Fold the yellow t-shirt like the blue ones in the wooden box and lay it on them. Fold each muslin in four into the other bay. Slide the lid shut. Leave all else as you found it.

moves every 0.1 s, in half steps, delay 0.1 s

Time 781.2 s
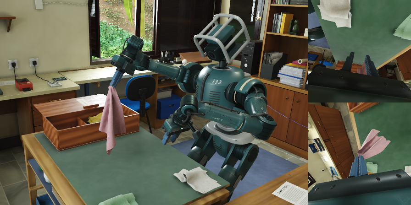C519 R460598579457585470569553549001e487585662 L521640531471587540418499442033e609614515

L492502521507490504503
L486504531510484507500
L481504537512478511500
L477506545513474513500
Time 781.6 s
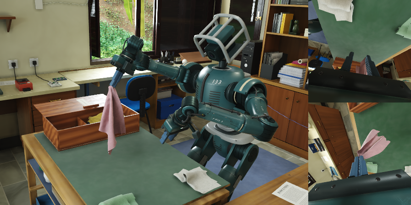C519 R460598579457585470569553549001e487585662 L519641537462582542426500433036e612616515

L476506548514472516500
L475508550514470516500e528512498
L475508550513470518500
L475506550513470518503
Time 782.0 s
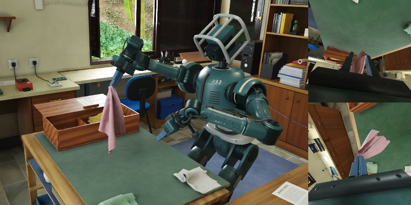C519 R460598579457585470569553549001e488585662 L513643548443572539442500418036e617619515

L474506547511470519500
L474506547511470519500
L476508548511470519500
L476510548508470520500
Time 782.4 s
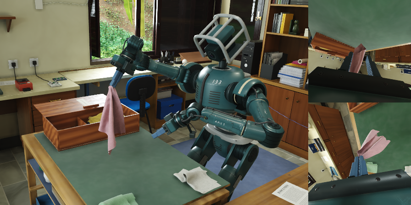C519 R460598579457585470569553549001e488585662 L508644558426560530462500407039e618623515

L474508547505470521503
L475506546505470521500
L477506542505468521500
L477506542503468521500
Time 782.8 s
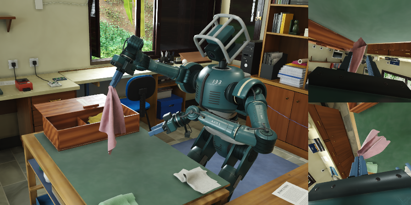C519 R460598579457585470569553549001e488585662 L503646567415549517481500402042e614629517

L475506541501468521503e445568537
L475506541501468521500e441568546
L474508543498468521500
L471508544496468521500
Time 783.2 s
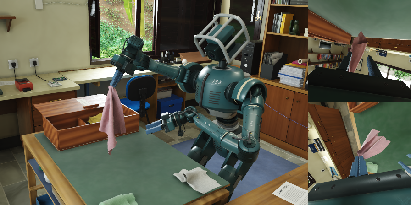C519 R460598579457585470569553549001e488585662 L498647576407536496504500400045e602644525

L467508544497468519500
L459508542495472518500
L452508534495474515500e437530571
L454506524496480512500e447514556
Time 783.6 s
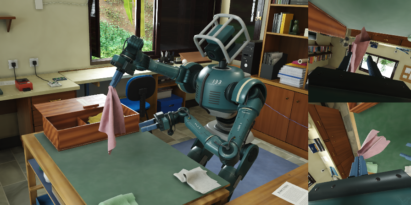C519 R460598579457585470569553549001e488585662 L488649586406521472529500404045e585658545

L461504516498486508500
L479504507
L495502502
hold
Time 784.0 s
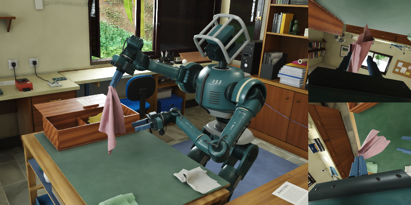C519 R460598579457585470569553549001e488585662 L483650588408518466535500406045e580659550

hold
R500500500 L493500496
L485502495
L477504493
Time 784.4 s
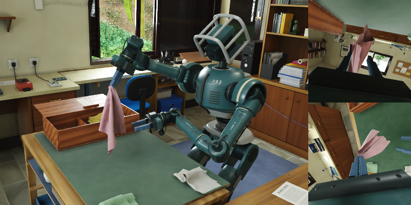C519 R460598579457585470569553549001e488585662 L482650588408518466535500406045e579659550

L471504490499500502497
L467504486
L462504486500500500496
L464504486e486486502
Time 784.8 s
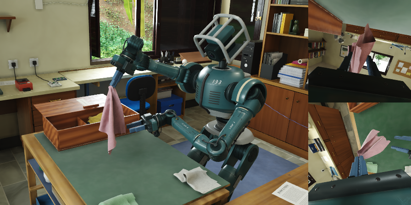C519 R460598579457585470569553549001e488585662 L476651585408517466535500406041e578658551

L470504489e487486500
L478506491
L483504494
L490500497
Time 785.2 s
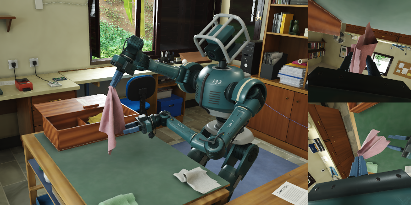C519 R460598579457585470569553549001e487585662 L469652583408517466535500406041e575656552

hold
hold
hold
L500500500497500501489
hold
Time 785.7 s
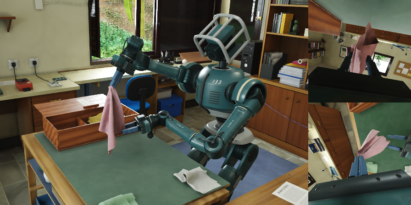C519 R460598579457585470569553549001e487585662 L469652583408517466535500406038e575656552

L500502500500500500500
hold
L500500500500500500490
hold
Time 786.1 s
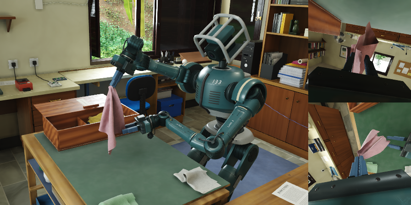C519 R460598579457585470569553549001e487585662 L469652583408517466535500406026e575656552

hold
hold
L500500500500500500490
hold
hold
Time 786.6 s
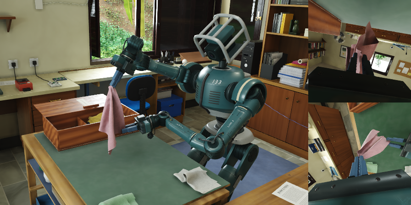C519 R460598579457585470569553549001e487585662 L469652583408517466535499406009e575656552

hold
L500500500500500500491
hold
hold
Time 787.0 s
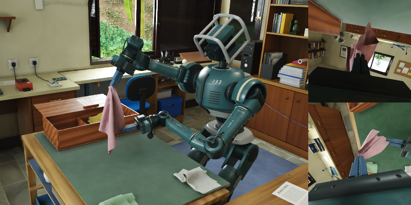C519 R460598579457585470569553549001e487585662 L469652583408517466535499406002e575656552

hold
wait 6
R503498504 L507496499503504495500
R506496510501500498500 L514492498504508488500
R511494519502500496500 L523488494504512484500
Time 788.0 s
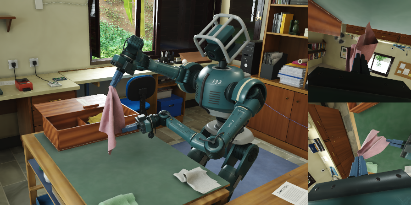C519 R460598580457585470569552550001e487585663 L470651583407521469532499405002e576655550

R513494522502500496500 L530484493505516480500
R516494526503500495500 L535480493505520476500
R516494530503500495500 L538478492505520471500
R516496530503500495500 L540476491504522470500
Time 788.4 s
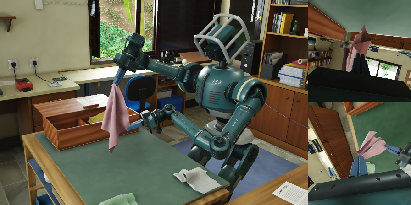C519 R463596585460587471571550550001e487585665 L477648581409535480521499402002e578651543

R517500533503502495500 L540476491501522471500e514446454
R517502533504502496500 L541476489499522470500
R516504535504500496500 L542476488497522470500
R514506534503500495500e497494532 L543474486497522471500
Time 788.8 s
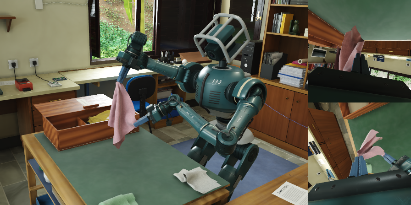C519 R467596592462589474573546551001e485585670 L486643579416554495504496400002e582641534

R513508536504500493500e499488538 L541474485494524472500
R515510537505500494500e499492538 L540474487492524471500
R516514535504500496500e498494535 L540474487492522471500
R517516533503500495500e499492538 L539474489489522472500
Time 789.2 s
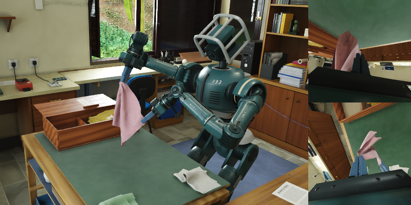C519 R470599601466591476575541552001e485583680 L496636576431572506483492402002e584628527

R520516532503500495500e499496533 L538474492488522474500
R520520530503500495500e497506528 L535472493486522475500
R521526529505500494500 L535472493485524477500
R521528529505500494500 L534472495485524477500
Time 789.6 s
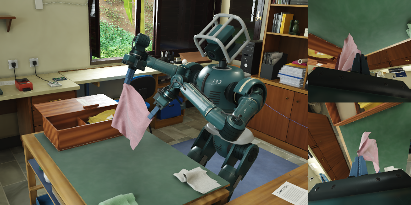C519 R474602607469592478576538553001e484583685 L503631574445583508467487406002e584621526

R522530527503500495500 L533472497482524478500
R524530523503500495500 L530474499482524478500
R525528522503500495500e498510508 L529478501481522479500e490450506
R526528520504500496500e499510515 L529482501480522481500e496440500
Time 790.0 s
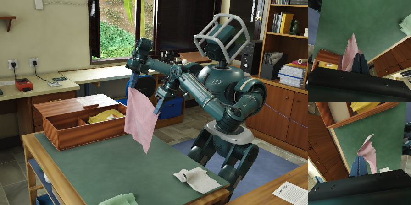C519 R480609613473594481577533554001e483587691 L510625574462592504447482417002e580609527

R526528520503500495500e499508515 L529480501479524483500e497438505
R527526518504500493500 L527482505479524485500e498442508
R528526516 L526484506477524484500e500442509
R527524514504500496500 L524486505479522485500e498446513
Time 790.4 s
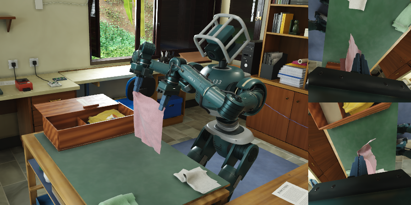C519 R485614616476596483578530554001e483589693 L516622574472596496433477430002e580600527

R524522510504498496500 L520488505481520488500e501452512
R519518507 L513492505486516493500e504460509
R513512505502500496500 L509494505489512495500e503470508
R508506502
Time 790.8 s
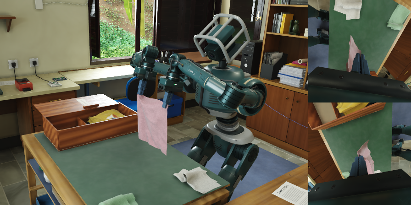C519 R490619618478596485579527556001e483591695 L519619575478597487422475443002e581589530

L502500501
hold
hold
hold
